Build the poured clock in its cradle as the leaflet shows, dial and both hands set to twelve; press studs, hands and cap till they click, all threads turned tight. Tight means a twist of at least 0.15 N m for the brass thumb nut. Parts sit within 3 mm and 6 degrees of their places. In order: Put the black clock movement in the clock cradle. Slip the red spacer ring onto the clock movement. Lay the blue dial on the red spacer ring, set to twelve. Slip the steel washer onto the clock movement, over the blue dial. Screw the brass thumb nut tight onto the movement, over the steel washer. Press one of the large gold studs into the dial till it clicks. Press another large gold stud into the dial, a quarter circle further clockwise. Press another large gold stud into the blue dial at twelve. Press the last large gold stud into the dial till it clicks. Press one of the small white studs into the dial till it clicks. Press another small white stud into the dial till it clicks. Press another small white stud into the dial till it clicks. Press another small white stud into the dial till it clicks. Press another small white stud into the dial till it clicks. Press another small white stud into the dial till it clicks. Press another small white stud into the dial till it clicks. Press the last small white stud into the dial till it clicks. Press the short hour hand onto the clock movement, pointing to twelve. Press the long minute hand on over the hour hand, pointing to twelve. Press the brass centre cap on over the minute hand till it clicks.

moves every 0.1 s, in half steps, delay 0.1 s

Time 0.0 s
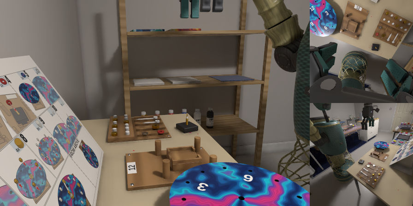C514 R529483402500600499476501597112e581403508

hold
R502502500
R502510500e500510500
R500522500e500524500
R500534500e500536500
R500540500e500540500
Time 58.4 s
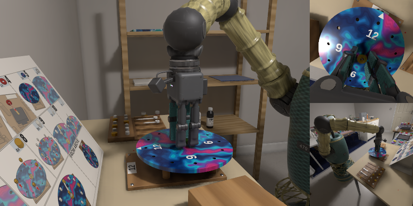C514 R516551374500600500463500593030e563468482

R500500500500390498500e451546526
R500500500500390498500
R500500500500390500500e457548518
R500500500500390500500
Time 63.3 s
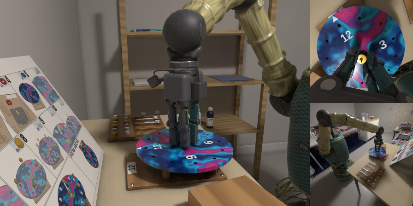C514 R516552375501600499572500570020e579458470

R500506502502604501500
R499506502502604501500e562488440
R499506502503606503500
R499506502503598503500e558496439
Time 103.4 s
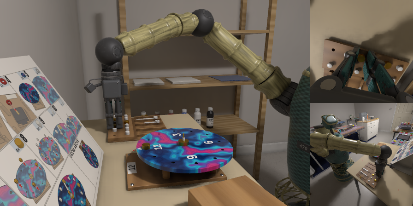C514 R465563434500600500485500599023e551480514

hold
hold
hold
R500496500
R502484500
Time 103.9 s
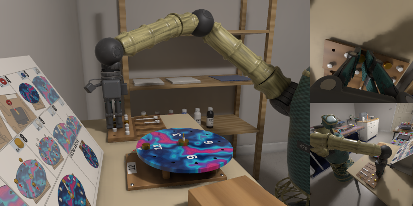C514 R465563433500600500485500599015e551480514

R505470497
R523450482e514482499
R543438465e523472493
R562440450e533464484
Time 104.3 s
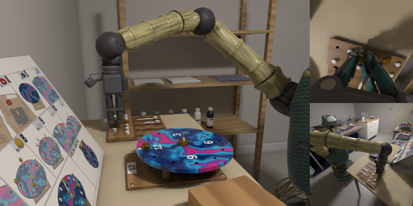C514 R467557432500600500485500599015e552478514

R576452439e534462480
R582464436e533464476
R583472435e533466474
R585480433e532470472
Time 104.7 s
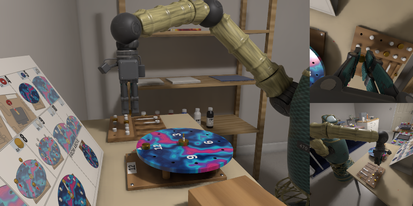C514 R483546420499600500485500599015e560470510

R585486433e530472470
R585496433e528474469
R582502436e523478468
R568514447
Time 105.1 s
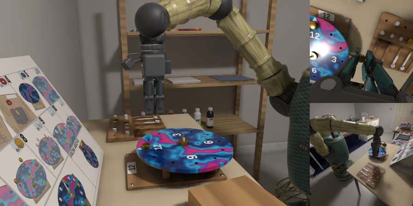C514 R501543405500600500485500599015e567463503

R551524461
R528524479
R512520491
R503512497
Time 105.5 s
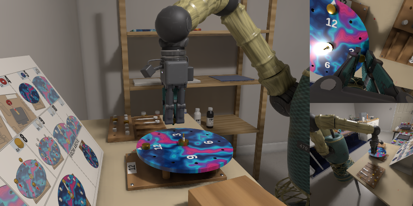C514 R512547397500600500485500599015e570461498

hold
hold
hold
R500502500
R500506500
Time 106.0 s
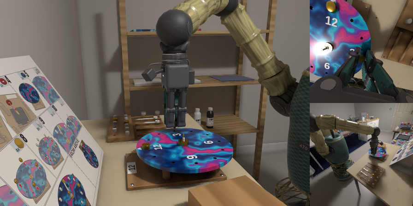C514 R513549396500600500485500599015e570461498

R498510500
R500510500
R500508500
R500504500
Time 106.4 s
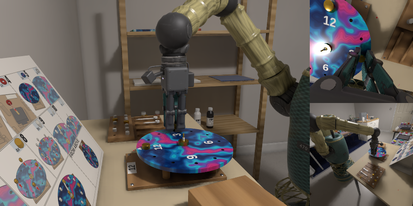C514 R512551396500600500485500599015e569461497

hold
hold
hold
R501502496500500500490
R503506493
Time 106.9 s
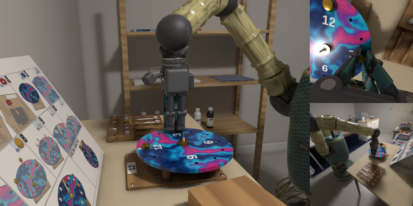C514 R512551396500600500485500599015e569462497

R501508496
R501510498
R500514498e492508502
R500518498
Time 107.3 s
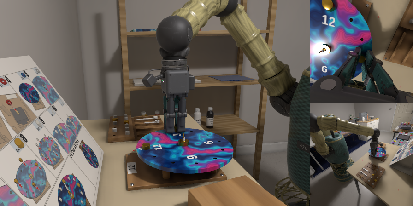C514 R513552396500600500485500599015e569462496

R500520498
hold
R500508498
R500500500
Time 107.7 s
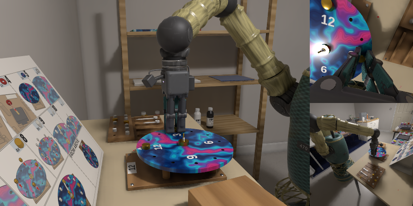C514 R513552396500600500486500599015e568462497

R500494500
R500490500
hold
hold
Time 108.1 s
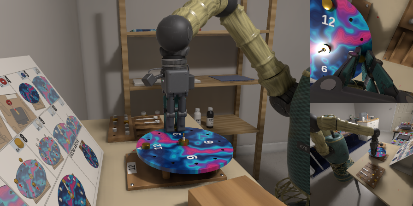C514 R513552396500600500485500599015e569462497

hold
R502504500
R502508501500500500510
R502506501500500500508
hold
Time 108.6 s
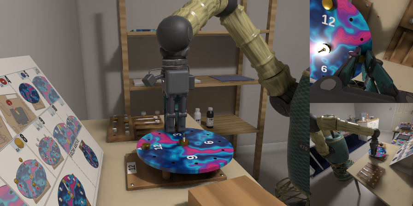C514 R513552396500600500485500599020e569462497

hold
R500498500
R500488500
R495474505
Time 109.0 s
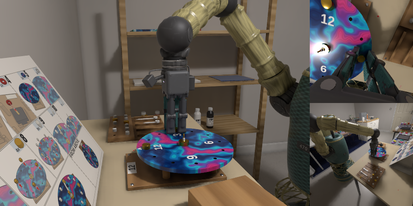C514 R513552396500600500485500599023e569462497

R477464526e498500525
R457464551500500500505e492506543
R441478571e488510552
R435492581e486514553
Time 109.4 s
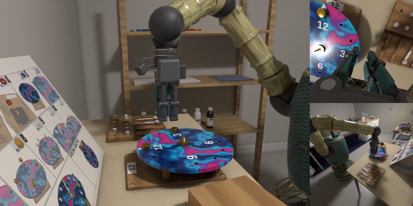C514 R506545404500600500485500599028e569462502

R431502584e483518551
R431508584e481522550
R431514584e480524548
R431520584e479526544
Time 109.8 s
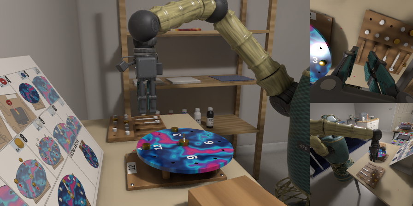C514 R491546422500600500485500599028e565466514

R434528579e479528542
R441532573e480528536
R452536558
R465538543
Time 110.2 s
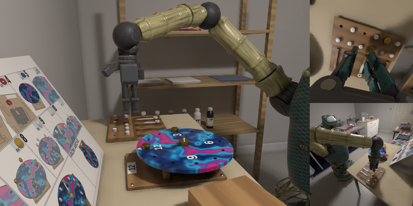C514 R478552439500600500485500599028e560472523

R481530523
R492522510
R499512502
hold
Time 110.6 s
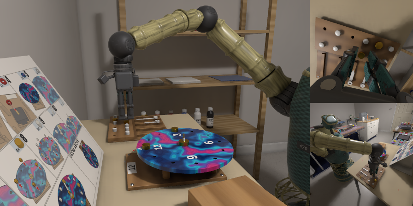C514 R474558444500600500485500599028e558475526

hold
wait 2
R501508498500500500495
R501514498
R500518500
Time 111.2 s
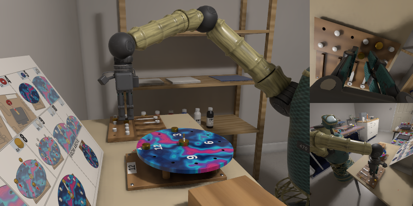C514 R474559444500600500485500599028e558475525

R500514500
R502508500
R502504500
R500502500
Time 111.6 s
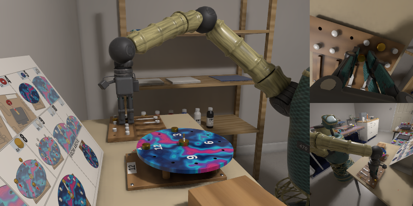C514 R474562444500600500485500599023e557476525

hold
R500500498500498500488
hold
R500498500500500500500
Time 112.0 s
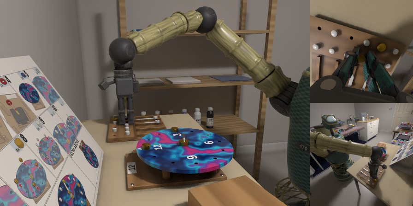C514 R474563444500600500485500599021e557476525

hold
R502496500
R502486500e501500506
R503472495e505496503
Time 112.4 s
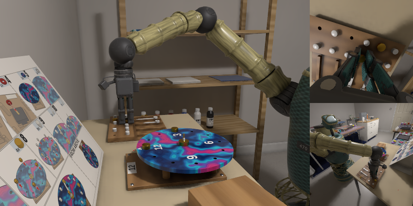C514 R474562444500600500485500599015e557476525

R517452484e513484495
R533440466e523472484
R553442446e527468475
R565454434e528468469
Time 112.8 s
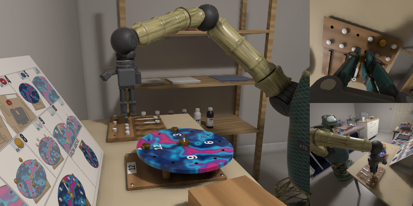C514 R478553440500600500485500599015e560473524

R569466428e525468465
R571472426e524470463
R573478425e524474462
R572484423e523476460
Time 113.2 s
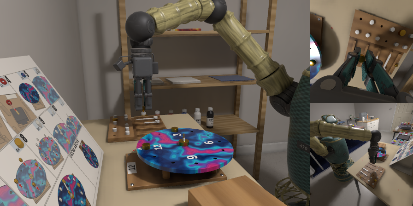C514 R492545425500600500485500599015e566466517

R574486423e521476458
R575490425e521478458
R575494425e522480456
R575496425e522482452
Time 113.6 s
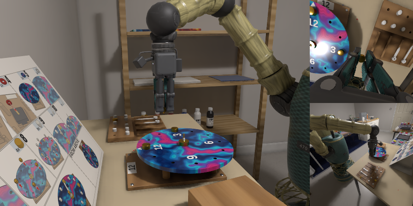C514 R508542408500600500485500599015e571460508

R574500423e521484450
R573504425e521486448
R571508428e519490448
R566514431e517492451
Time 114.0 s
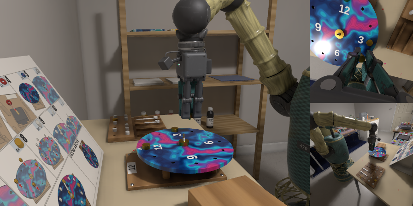C514 R524542392500600500485500599015e576456496

R555520444e512496456
R541524457e506498466
R523522476e502502481
R512518489e498502490
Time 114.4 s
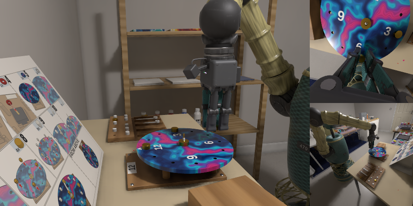C514 R536546380500600500485500599015e579455486

R504510499e498502499
R500502500
hold
hold
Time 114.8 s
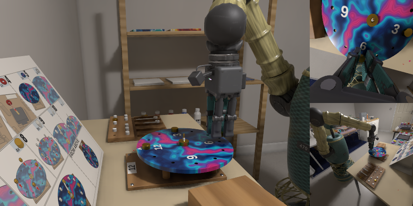C514 R538549378500600500485500599015e579456485

R500504498
R501508498
R501510498
R500508500
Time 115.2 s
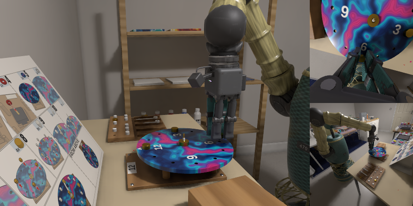C514 R538550378500600500485500599015e579456485

R500508500
R500506500
R500504500
hold
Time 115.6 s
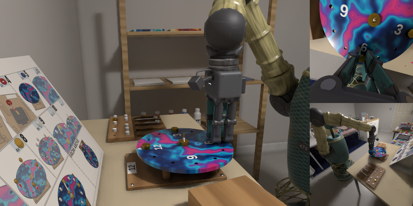C514 R538551378500600500485500599015e578456484

hold
hold
R498502499500500500490
R496506499
R496508499
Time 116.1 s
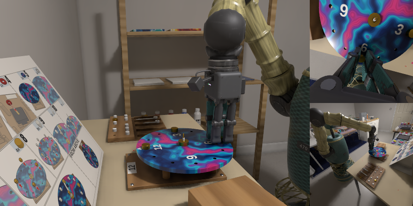C514 R538552378500600500485500599015e578456484

R498510499
R498516499
R498520500
R498522500
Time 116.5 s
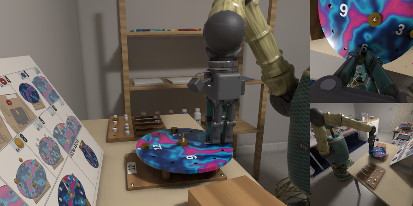C514 R538552378500600500485500599015e578456484

R496518499
R498510500
R500502500
R500496500e499500502
R500492500e499500502
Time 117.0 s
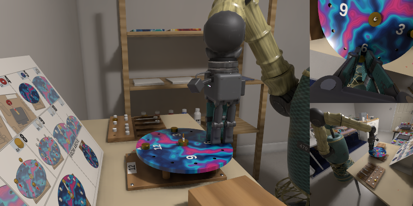C514 R538552378500600500485500599015e578456484

Re500498502
hold
hold
hold
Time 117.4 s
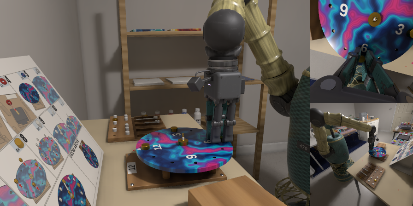C514 R538552378501600500485500599015e578456484

R500502500
R502508500500500502510
R502506500500500502508
R500502500500500500500
hold
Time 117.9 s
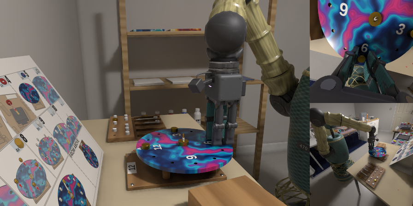C514 R538553378500600500485500599023e578456484

R500498500
R500488500
R497476505
R478470522
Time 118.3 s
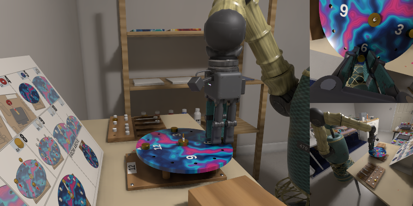C514 R538551378500600500485500599023e578456484

R458468541500500500505e489504540
R438476558e479510552
R430486570e477512553
R425494573e477512553
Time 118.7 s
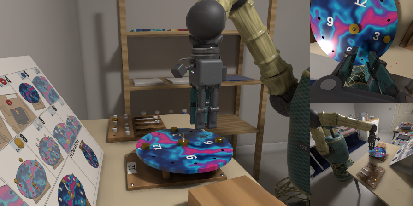C514 R527545388500600500485500599028e576456492

R425496573e477516551
R423500574e476518549
R425502573e478518546
R425504573e478520544
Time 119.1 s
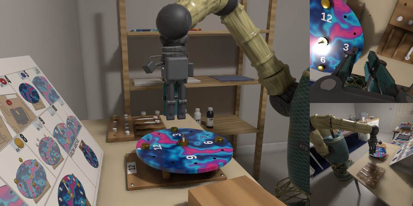C514 R511545404500600499485501599028e571460503

R425506573e477522542
R425508573e477524540
R427508573e478524536
R425510573e477524534
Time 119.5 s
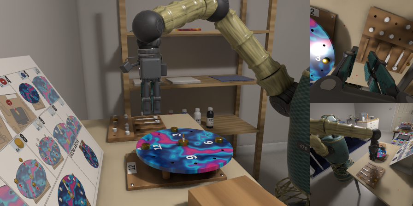C514 R494546420500600499485501599028e566465513

R425514573e477526532
R427516573e476528530
R426518571e476530528
R430522568e475532524
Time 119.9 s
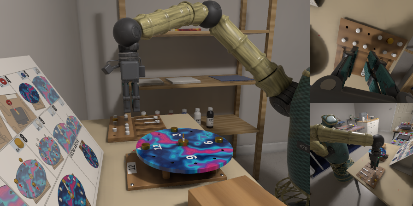C514 R478549436500600500485500599028e561471520

R435526565e476530522
R446528552e479526517
R460528538e482522510
R478526522
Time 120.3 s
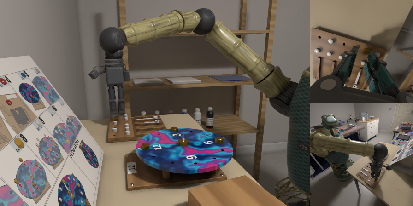C514 R465555449500600500485500599028e555478525

R490518511
R499508502
hold
hold
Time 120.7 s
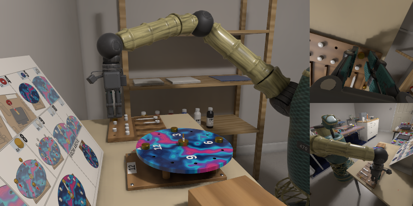C514 R463558451500600500485500599028e554480526

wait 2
R500506498500500500495
R500514498
R500518498
R500514498
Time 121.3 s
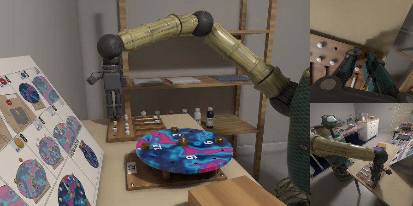C514 R463560451500600500485500599023e553480526

R500510500
R500506500
hold
R502500500500500500488
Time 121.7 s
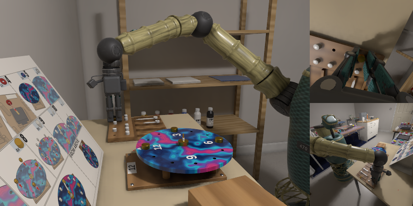C514 R462562451500600500485500599023e553481526

hold
hold
hold
R500498498
R500486498
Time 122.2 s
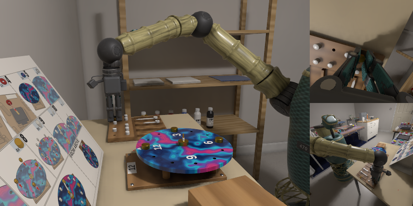C514 R463562451500600500485500599015e553481526

R503470495
R513450478e510484489
R526440455e513478478
R538442434e516472463
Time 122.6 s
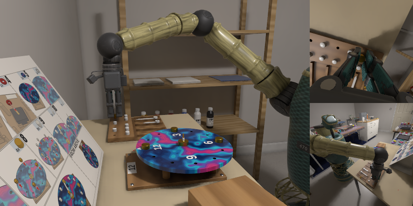C514 R464557449500600500485500599015e554479525

R547450419e516472455
R550460414e515474451
R551466412e515476449
R553472410e514478447
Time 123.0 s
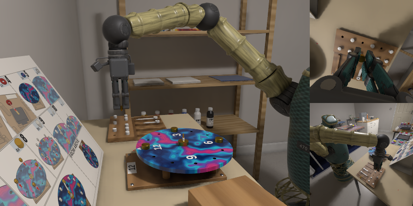C514 R473546433500600500485500599015e558473516

R552476408e514482445
R552480408e512484444
R552482408e513486441
R554486407e515486439
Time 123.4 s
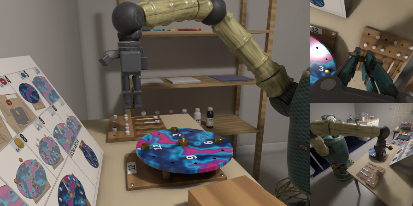C514 R484540413500600500485500599015e561468504

R554488407e515490439
R554490407e514492437
R555494409e514494437
R554496407e514496435
